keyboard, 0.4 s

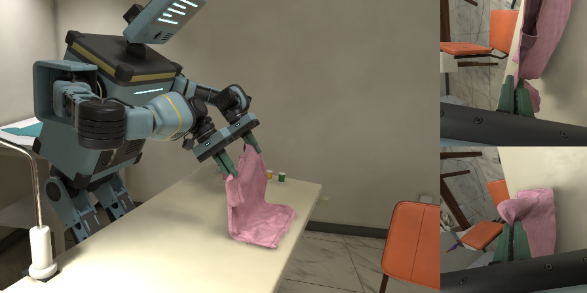R 52 346 962, 59 77 -24, -70 64 31, 4. L 142 339 1178, 54 76 -37, -71 65 29, 3. Base. Camera 1303, 1 27 96, 100 -5 0

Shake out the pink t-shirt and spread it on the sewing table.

R> a36 f38 w16 x4 L> a38 f38 w15 x3
